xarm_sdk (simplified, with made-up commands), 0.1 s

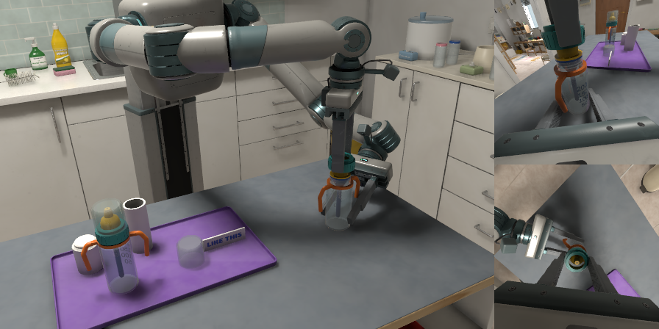R 735 -58 165, 0 1 -100, 40 -92 -1, 57. L 735 -60 32, 16 -90 -41, -98 -18 0, 57. Base. Camera 1229 -753 563, -68 59 -43, 67 74 -4
right.set_servo_cartesian([735.0, -58.1, 165.4, -179.7, -0.1, 23.6])
right.set_gripper_position(378)
left.set_servo_cartesian([735.2, -60.3, 32.3, -179.7, -66.0, -80.1])
left.set_gripper_position(377)
base.move(0.0, 0.0, 0.0)

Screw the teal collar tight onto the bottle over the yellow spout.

right.set_servo_cartesian([735.1, -57.9, 159.1, -179.7, 0.1, 23.9])
right.set_gripper_position(352)
left.set_servo_cartesian([735.2, -60.5, 32.1, -179.6, -66.0, -80.2])
left.set_gripper_position(351)
